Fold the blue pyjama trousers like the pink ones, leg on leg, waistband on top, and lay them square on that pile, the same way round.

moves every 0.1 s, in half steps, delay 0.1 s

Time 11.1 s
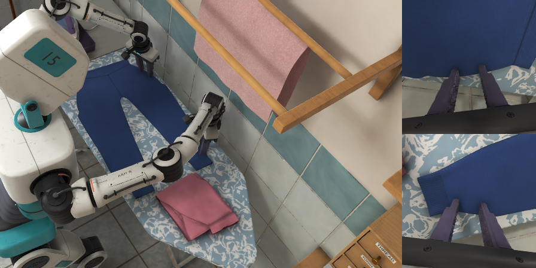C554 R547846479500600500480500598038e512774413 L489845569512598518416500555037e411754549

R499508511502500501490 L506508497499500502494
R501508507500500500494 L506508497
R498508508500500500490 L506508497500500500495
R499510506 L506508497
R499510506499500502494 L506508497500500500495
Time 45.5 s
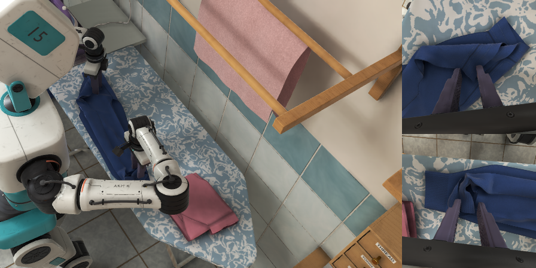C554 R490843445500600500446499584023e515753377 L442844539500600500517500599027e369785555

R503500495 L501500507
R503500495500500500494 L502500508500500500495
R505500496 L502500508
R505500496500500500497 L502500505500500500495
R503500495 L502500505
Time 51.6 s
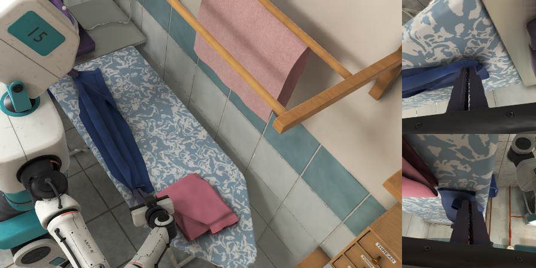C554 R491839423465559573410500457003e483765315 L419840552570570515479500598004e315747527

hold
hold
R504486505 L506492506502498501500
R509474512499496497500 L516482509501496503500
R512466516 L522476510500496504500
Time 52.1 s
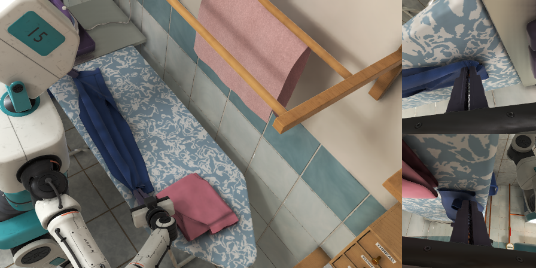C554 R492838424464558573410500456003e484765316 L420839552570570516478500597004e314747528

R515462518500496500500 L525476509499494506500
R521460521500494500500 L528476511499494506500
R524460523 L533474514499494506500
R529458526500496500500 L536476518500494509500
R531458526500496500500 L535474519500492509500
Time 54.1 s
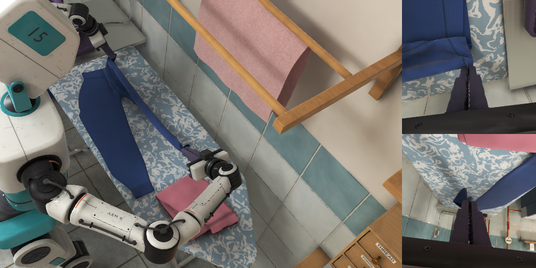C554 R529813452457559568416500446003e510762349 L453828572539590520455500589004e352768555

L500500500
hold
hold
hold
hold
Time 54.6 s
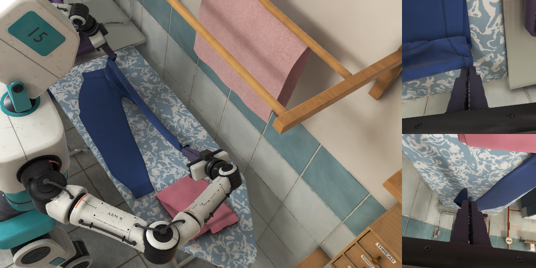C554 R529813452457559569416500446003e510762349 L453828572539590520455500589004e352768555

hold
hold
hold
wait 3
R495508497 L495500497
R489516496 L490500492501502498500
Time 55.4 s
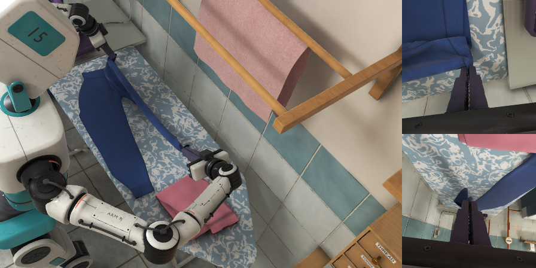C554 R528813452457559569416500446003e509762348 L453828572539590520455500589004e351768555

R485520494 L487498490502506497500
R486522492 L485500489502506497500
R483524490 L484500487500506496500
R481524489 L484500487500506496500
R478524490502502501500 L482502488503506495500
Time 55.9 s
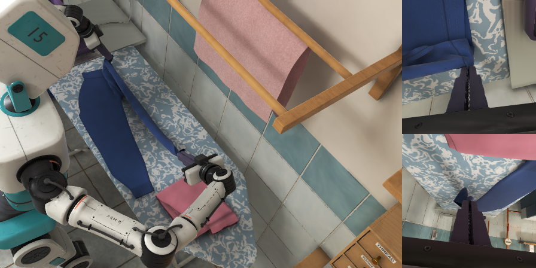C554 R524819450457559569416501446003e508765345 L449828569543588519459500591004e344765552

R476526489 L482502488503506495500
R476526486 L480502487501506494500
R475526484499502502500 L480502487501506494500
R472526484 L480504487502506492500
R471526482500502500500 L480506487502506492500
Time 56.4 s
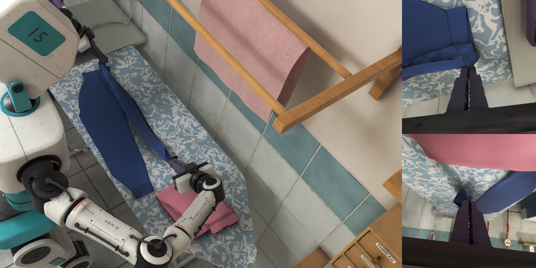C554 R517826446458558570414500448003e504767339 L444828565550585519465500594004e335761548

R470524481502502501500 L478510486502506492500
R471522479502504501500 L478512486503506490500
R471522479e482496474 L480514487503506490500
R468522480500502500500 L481514489502506492500
R470518481502504501500 L481514489502506492500
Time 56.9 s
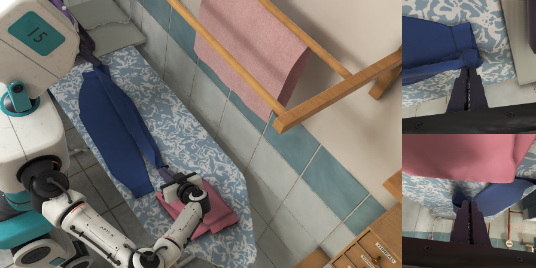C554 R509833441460557572413500451003e500768332 L439831561558580518470500595004e327756542

R471516479 L482514488503508490500
R469514478501502503500 L481514489503506490500e477490480
R470514481501502503500 L483514490502506492500
R470514481502502501500 L484512491502506492500
R472512480 L484514491502506492500
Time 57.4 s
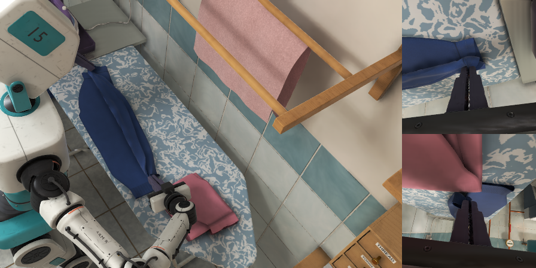C554 R501837435461555574412500453003e494768325 L434835558565574517476500597004e322753537

R472510480502502501500 L486514492500506491500
R473508483 L488514493499506493500
R475508484500502500500 L488512493501506494500
R479506484500502500500 L490510494503504495500
R481504485502502501500 L491510495501504494500
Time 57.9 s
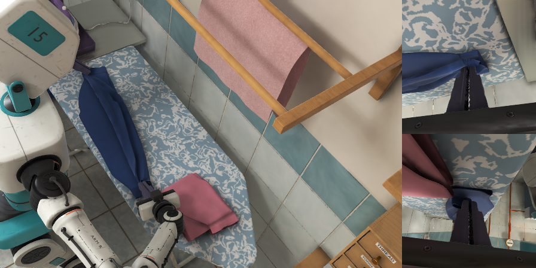C554 R493840430463555575411500455003e488767320 L430839556571569514481500598004e320751535

R484504489 L493508496500504496500
R491502495 L495506497
R497500498
L499500497500500500500
hold
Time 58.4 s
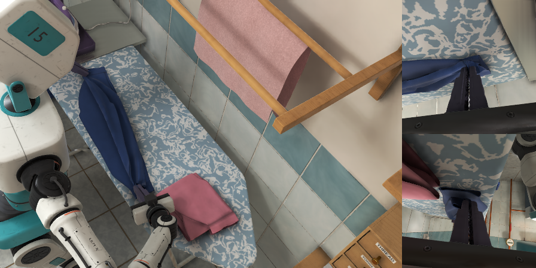C554 R490840428463554576410500456003e487767318 L429840555573567513483500599004e320751535

L500500500
hold
R500504496500502500500 L497506501501500498500
R499506493500502500515 L496510500501500498515
R498504495
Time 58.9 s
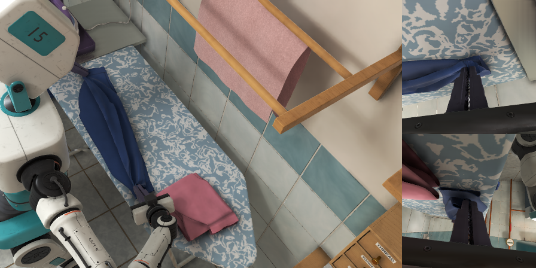C554 R490841427464554576410500457003e486767318 L429841555574566513483500599004e319752534

R500502496500500500533 L497502501500500500533
R502502497 L496502500
R503500495500500500537 L494500499500500500503
R505498491 L492498498
R505494487498500499500 L488494498
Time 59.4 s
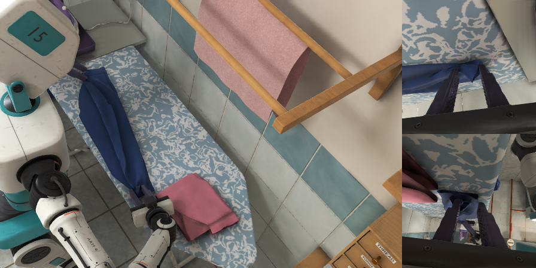C554 R491841426464554576410500457040e485767317 L427841555574566513483500599040e319751534

R507484483496500500500 L480484498499500502500
R510474483494500499500 L476474498499500506500
R506476490493500496500 L484474500500504509500
R501482498491500495500 L499482497500508509500
R501484503489500496500 L508486493499512511500
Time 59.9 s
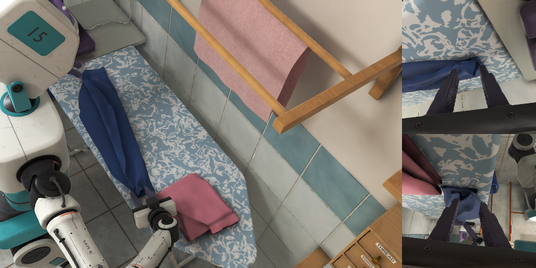C554 R492836422465558573410500457040e482765314 L423836555571570512485499599040e326734534

R500484504487498495500 L509484491498514512500
R500482504486500492500 L509482489497516514500
R499480506486500492500 L509478489498518515500
R498480508483500493500 L511478488500520516500
R498482508480500491500 L513482484501522519500e610438479
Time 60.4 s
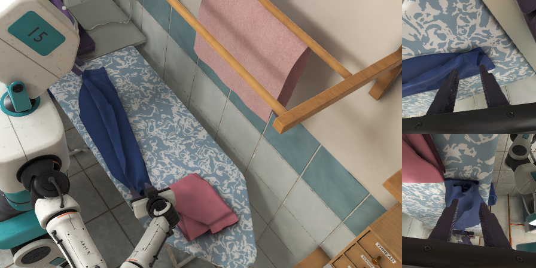C554 R492831424469570565410500457040e483764315 L425831552562579501499500600040e354710535

R497486510480500491500 L513486484501524519500e598452477
R498490512480500491500 L514492483501524519500e573470479
R498494512480500491500 L516496484504524518500e541486488
R497496514478500490500 L519496483505524519500e515494497
R495498518478500490500 L519496483506524517500e506500501
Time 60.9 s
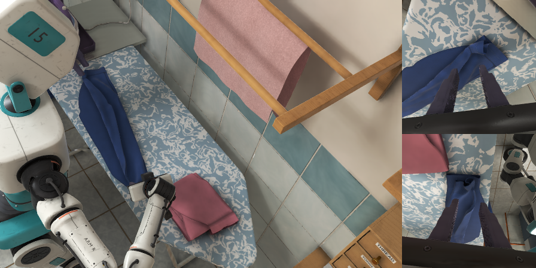C554 R492828427476584550410500457040e491764322 L430828547545589490522500597040e371703531

R495498520478500490500e549488552 L520498481506524517500e509504505
R495498520478502490500e550482558 L522498480508524518500e515506506
R495498522478502490500 L522498480508524518500e518506508
R492500523480502491500 L521498479508524518500e522508510
R493498526480502491500 L522500480509524517500e524510511
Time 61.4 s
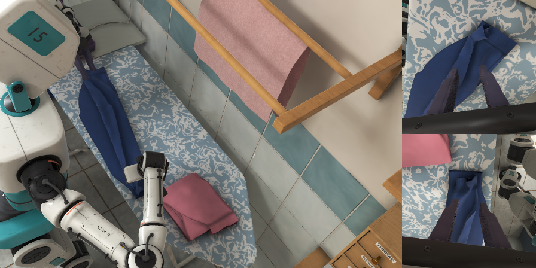C554 R490828433485594531409500458040e505760339 L436828542526596488545499589040e376704533

R493498526480502491500 L523500479510524515500e525512512
R492498527482502492500 L524498477508524514500e525514512
R493500528482502492500 L526498478509524512500e527516513
R492500527483500493500 L523500479509522512500e527516513
R493500526485500494500 L522500480509520509500e525516512
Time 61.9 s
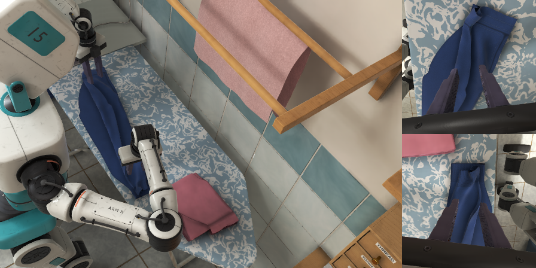C554 R488827440494599513408500460040e513755361 L442827536509599493564499576040e384708536

R494500524485502494500 L522500480507518508500e525518512
R492500523488502493500 L521500482507518508500e525518512
R493500521490502494500 L520500484508516507500e524518511
R495498518493502496500 L515500485507512504500e516516509
R495498509497500498500 Le506508506
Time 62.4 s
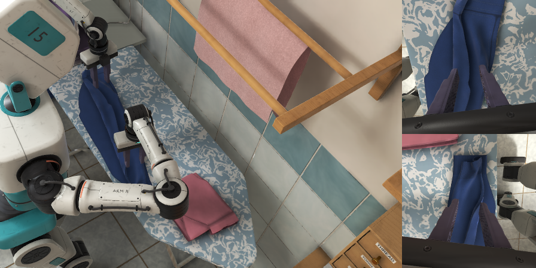C554 R486827446500600501408500461040e515752378 L448827531501600500576500565040e391712538

R499500502
L500500500
hold
hold
R496502523500500500487 L515504494495502497487e497520517
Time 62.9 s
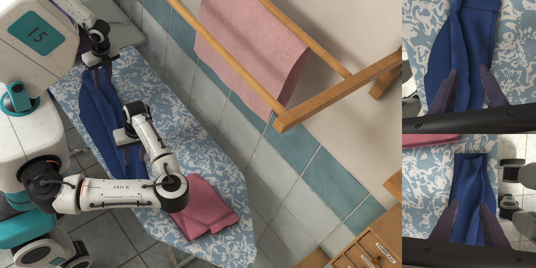C554 R486827447500600500408500461040e515752378 L449827531501600501577499564040e391713539

R493506546500502500471 L530510487488502493471e496540532
R492512560 L538516485485502489500e493550537
R490518563500502500468 L540520481484504487460e494552536
R487524559502504501500 L535524478483504486500e497548530
R486530554502506501500 L528528474482504488500e498540524
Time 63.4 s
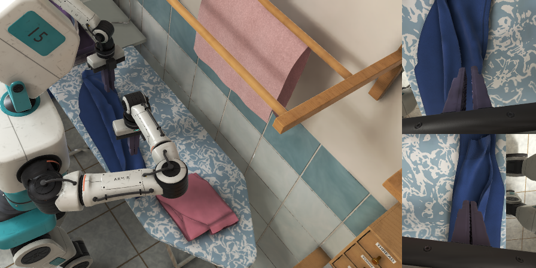C554 R484830461500600499407500463000e513754394 L457831526509599489579500561000e390725548

R487534543500506500500 L519530474484504489500
R486534533500506500500 L512530475486504488500
R483532523503508499500 L505530478488504489500
R482530513503508499500 L500528479490504492500
R482526504 L493520484491502495500
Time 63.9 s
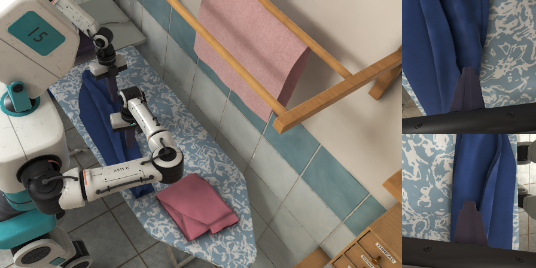C554 R479840470500600500405500469000e511759404 L461840520518595475581500558000e389733552

R485518498 L488512489493500496500
R483506493 L481506489
R483500490500496500500 L476502486497500496500
R484500489500494500500 L472498484
R484500489500494500500 L471498486497500498500
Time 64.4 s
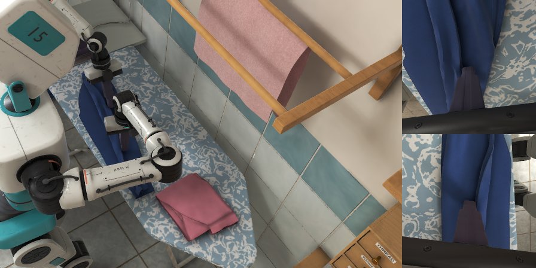C554 R475843469500600500405500468000e511760405 L456842516521593470582500558000e383735553

R484500489500496500500 L474500485e468510508
R484500489500496500500 L474500485497500498500e469510506
R483500490500494500500 L474500485497500498500
R483498490500494500500 L474500485497500498500
R484498489500496500500 L471500486497500498500
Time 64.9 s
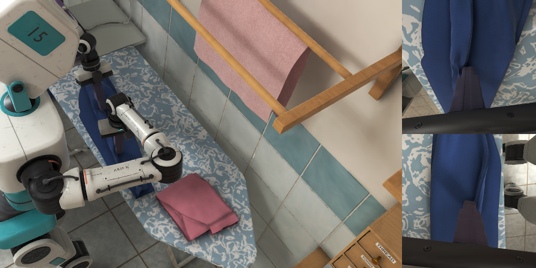C554 R470843466500600500407500464000e511760404 L449842512523592468581500558000e375736554

R484500489499496502500 L473498487497500498500
R484500489499494502500 L474500485497500498500
R483500490500494500500 L472500484
R483500490500494500500 L474500485497500498500
R484500489 L474500485
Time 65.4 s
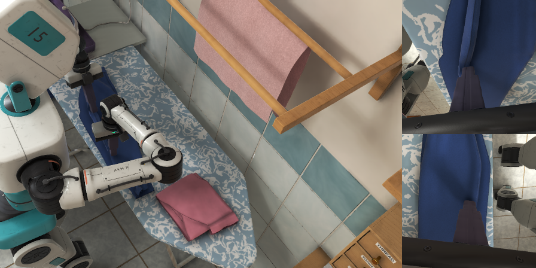C554 R465842463500600500409500459000e511760405 L441842508525590465581500558000e367738554

R484500489500496500500 L471500486497500498500
R484500489500494500500 L472498484
R481500489500494500500 L473500487497500498500e460522498
R483500490500494500500 L473500487e455528498
R483500490 L472500484497500498500e457526494
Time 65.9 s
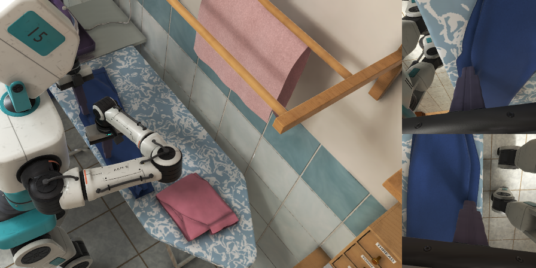C554 R461842460500600500411500455000e510760405 L434841504527589462581500559000e355743554

R484498489500496500500e497490505 L473498487497500498500
R483492486 L474490493497500498500
R483482486 L474482497497502498500e452508483
R493468487 L477468508e467470477
R503458490 L482458520499500502500
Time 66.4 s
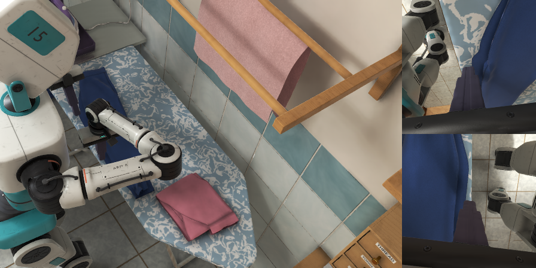C554 R456840456500600501412500452000e510757405 L427838502529587459581500558000e343744550

R504472493 L490470517
R501490498 L496490507
hold
L500500500
hold
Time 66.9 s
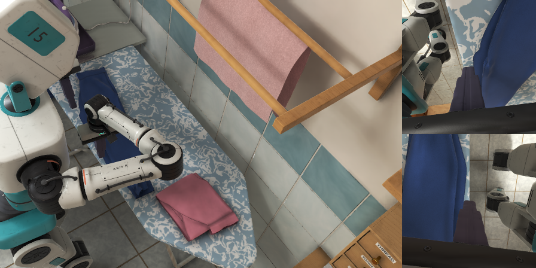C554 R457834455500600500412500453000e511755404 L425833505528587459581501558000e341739547

L503500504
L504500514503500499500e493508501
L505500528505500498500e489516499
L507502541507500499500e481526501
L507502552509500500500e483536502
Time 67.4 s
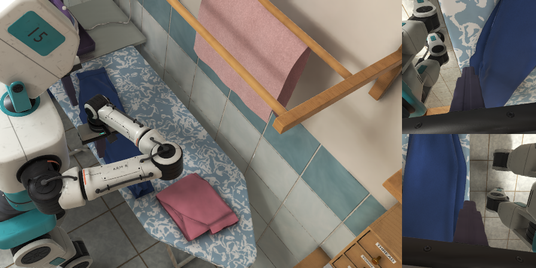C554 R457835455500600500412500452000e511755404 L426833510529588462581498558000e339743547

L510502565511498501500e485544503
L510502572514498503500e488552505
L511502575513500505500e493558508
L510502577515500506500e506562510
L510500577514500508500
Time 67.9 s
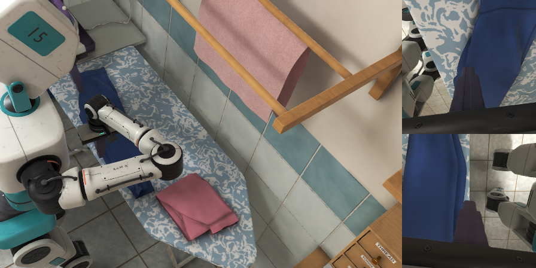C554 R457835455500600500412500453000e511755404 L429834530526593473581494558000e337757549

L512496573515500511500
L512496569514500512500e534562517
L513492562514500512500e541544516
L513486555514502512500e549536516
L510486547513502514500e547528515
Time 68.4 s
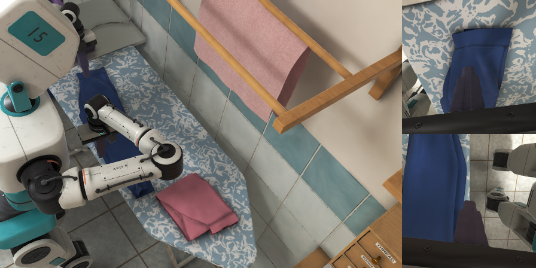C554 R457835455500600500412500453000e511755404 L432831548516597484582496557000e346771553

L510486540511502513500e548522513
L511484534510502510500e543518510
L508484523507500508500e535510508
L506488515505500507500e524502506
L504494509e510500503
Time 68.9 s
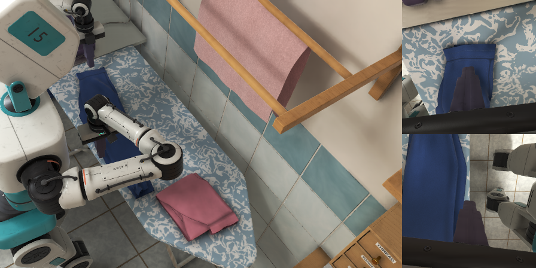C554 R457835455500600500412500453000e511755404 L434828556506599491583500556000e357775556

R500500500 Le504502500
hold
hold
R503500499500500500510
R515496490500498500508
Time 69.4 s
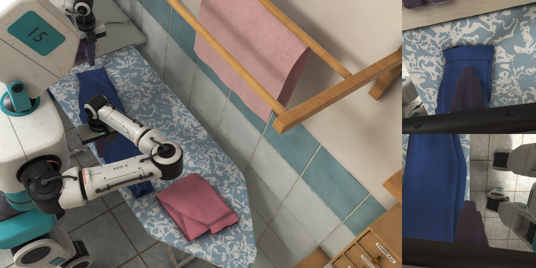C554 R457835455500600500412500453000e511755404 L434827557505599491583500556000e357775556

R529490482502498501515
R540488474505498503500
R547488469505498503515
R553490466505498503500
R557492463505496503508
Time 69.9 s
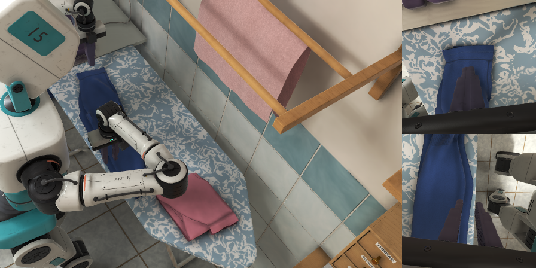C554 R468832448497600504413500451024e515755385 L434827557506599491583500556000e357775556

R559496460
R559498460503498502507
R559502460503498502500
R557506459503498502504
R555512460e484506429
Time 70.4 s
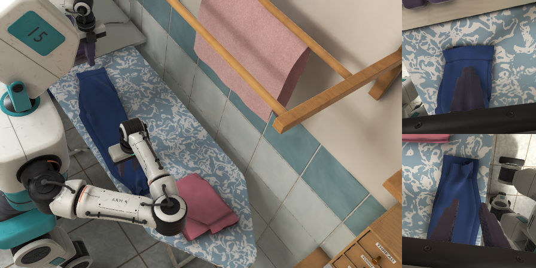C554 R485832437494599509414500448043e513757360 L434827556506599491583500556000e357775556

R550514464502498501503e483506445
R543512472e485504453
R534512476
R519506486500500500500
hold
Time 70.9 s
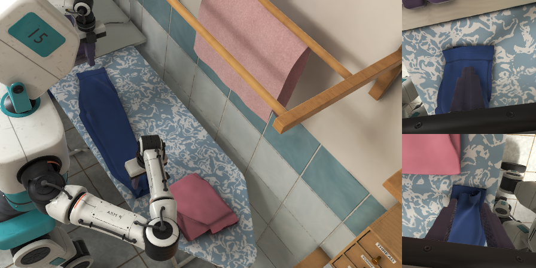C554 R495835429493599510415500447046e509759349 L434827557506599491583500556000e357776556

hold
R500500500
R500502500
R500512500
R500524500
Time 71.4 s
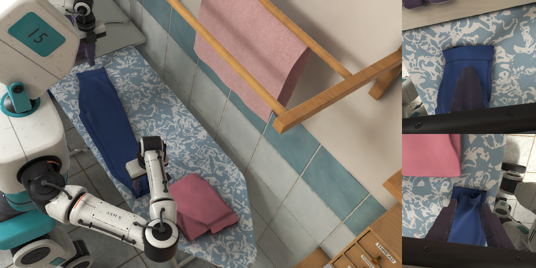C554 R495836429494599510415500447046e510759349 L434827557505599491583500556000e357776556

R503532499499502497500
R503536499
R500534500498500499500
R501528498498500499500
R500516500
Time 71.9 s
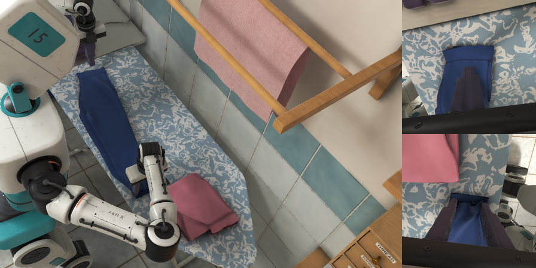C554 R495845429495600508415500448046e510763351 L434827557505599491583500556000e357776556

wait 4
R500502500
hold
hold
R500504500
hold
hold
R500502500500500500494
hold
R500504500
hold
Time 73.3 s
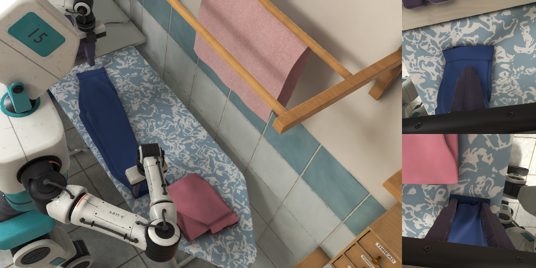C554 R495846429495600508415500448045e510763351 L434827557505599491583500556000e357776556

hold
L500500500
R502504501500500500494
hold
R502504501501500498495
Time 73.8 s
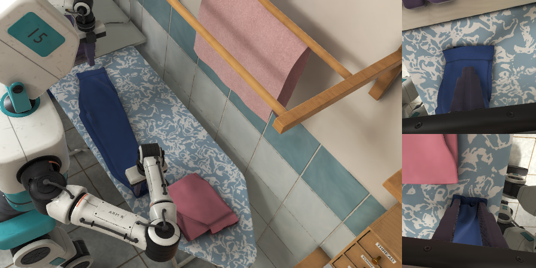C554 R495846429495600508415499448035e510763351 L434827556506599491583500556000e357776556

hold
R502504501501500498494
hold
R502502501500500500494
R502504501
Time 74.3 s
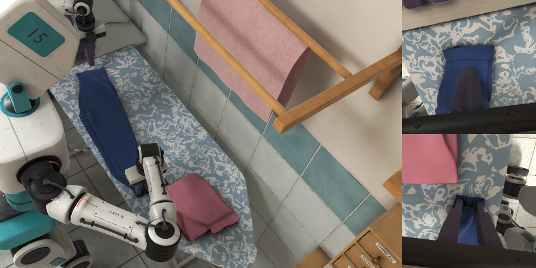C554 R495845429495600508415500448019e510763351 L434827556506599491583500556000e357776556

R502504501500500500494
hold
R502504501501500498495
hold
R503504499502500501495
